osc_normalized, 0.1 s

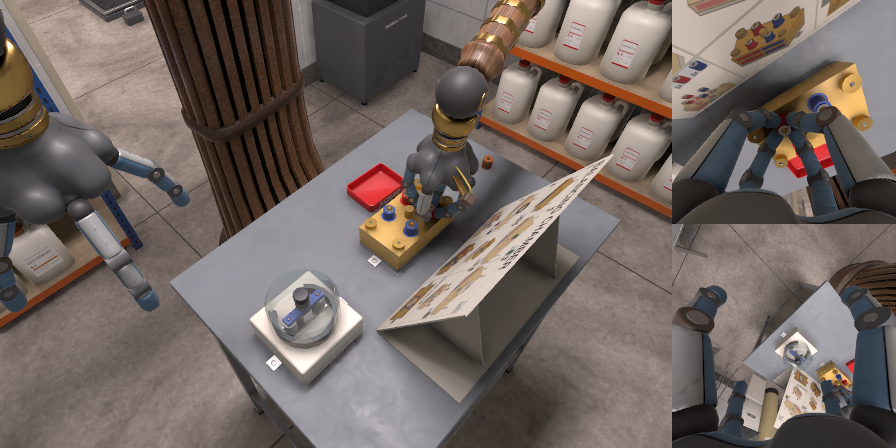R 412 -628 373, 0 0 -100, 10 99 0, 195, tips 0 -110 179, 109 0 179, 0 109 179, -109 0 179. L 587 -102 85, -4 -4 -100, 14 -99 4, 17, tips 0 18 178, 17 -2 177, -4 -18 178, -19 3 178. Base. Camera 868 -686 816, -43 46 -78, 76 65 -5

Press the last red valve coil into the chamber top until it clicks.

[0.000, 0.000, 0.000, 0.000, 0.000, 0.000, -1.00, 0.000, 0.000, 0.000, 0.000, 0.000, 0.000, 0.000, 0.000, 0.000, 0.000, 0.000, 0.000, 0.000, 0.000, 0.000, 0.000, 0.000, 0.000, 0.80, 0.000, 0.021, 0.010, 0.028, -0.003, 0.013, -0.004, -0.031, 0.014, -0.028, 0.003, 0.013, 0.000, 0.000, 0.000]
